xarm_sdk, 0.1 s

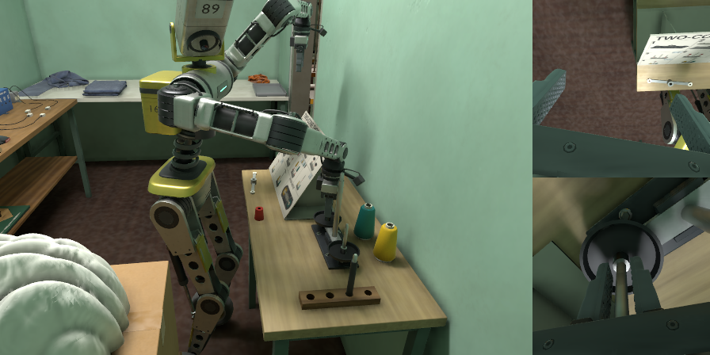R 466 -61 75, 0 0 -100, -13 -99 0, 20. L 313 463 436, 0 0 -100, 0 -100 0, 110. Base. Camera 412 -1095 689, -13 89 -44, 99 16 2
right.set_servo_cartesian([466.3, -60.9, 75.1, 179.8, 0.0, -7.7])
right.set_gripper_position(157)
left.set_servo_cartesian([313.1, 462.8, 436.2, -180.0, 0.0, 0.0])
left.set_gripper_position(850)
base.move(0.0, 0.0, 0.0)

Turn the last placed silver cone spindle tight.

right.set_servo_cartesian([466.5, -61.0, 75.2, 179.8, 0.0, 18.8])
